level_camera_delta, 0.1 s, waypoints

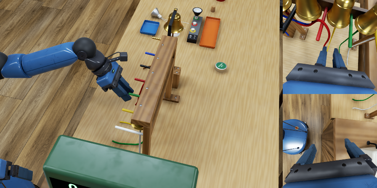R -358 940 534, 34 89 32, 94 -32 -9, 94. L -30 906 841, 61 78 -14, -22 0 -97, 23. Camera 1926, 1 73 68, 100 -2 0

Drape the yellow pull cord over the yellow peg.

R499500500500500500500 L479532507501500502513
